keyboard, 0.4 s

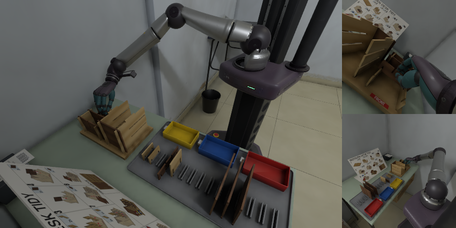R -318 483 593, -10 89 -44, -31 -44 -84, 0, tips 19 50 119, 21 65 127, 4 61 126, -10 40 66, -22 39 60. Base. Camera 558, -3 66 75, 100 5 0

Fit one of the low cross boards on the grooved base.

> f1 s1
